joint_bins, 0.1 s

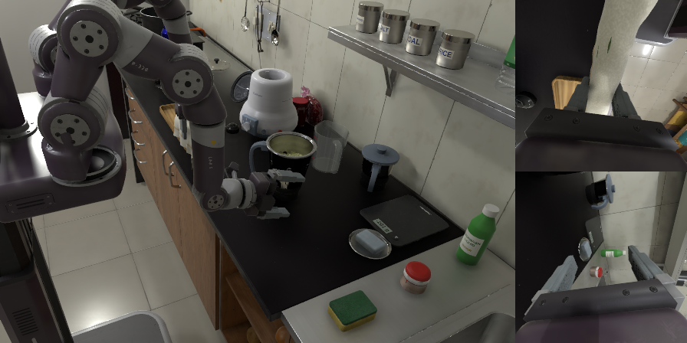R joints 15 20 86 73 -14 -71 90, 504 -247 183, 95 -1 -31, 31 0 95, 94. L joints 13 45 27 94 -1 14 76, 425 278 97, -1 0 -100, -100 3 1, 42. Torso joints 886. Base. Camera 45 -894 789, 40 72 -57, 89 -45 6

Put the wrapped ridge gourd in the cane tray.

128 128 128 128 128 128 128 255 128 128 128 128 128 128 128 99 128 129 140 128
